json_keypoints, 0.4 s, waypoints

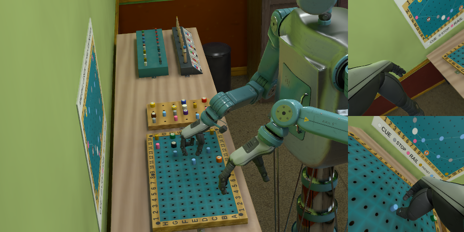R 415 -200 68, 6 -2 -100, 97 -25 6, 15, tips 15 25 125, 15 66 126, 6 44 66. L 416 344 328, 0 0 -100, -100 0 0, 96, tips 15 12 123, 21 -106 124, 4 -106 125. Base. Camera 815 1382 1189, -18 -84 -51, -97 25 -6
{"right": {"points": [408.2, -197.7, 187.9, 398.6, -195.4, 67.1, 432.1, -204.2, 69.2], "thumb": [14.6, 25.1, 125.0], "index": [14.9, 65.8, 125.8], "middle": [6.4, 43.7, 66.1]}, "left": {"points": [416.3, 344.0, 447.7, 358.3, 343.9, 327.8, 474.3, 344.0, 327.7], "thumb": [15.2, 12.0, 123.1], "index": [21.2, -105.7, 124.2], "middle": [4.1, -106.2, 125.3]}, "base": [0.0, 0.0, 0.000]}

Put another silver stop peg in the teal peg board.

{"right": {"points": [439.5, -345.5, 194.8, 430.2, -343.9, 74.0, 463.0, -351.1, 76.0], "thumb": [15.1, 25.6, 124.0], "index": [14.6, 67.3, 125.7], "middle": [6.5, 42.3, 72.9]}, "left": {"points": [416.3, 343.8, 447.7, 358.2, 343.7, 327.8, 474.2, 343.9, 327.7]}, "base": [-0.1, -0.1, 0.000]}
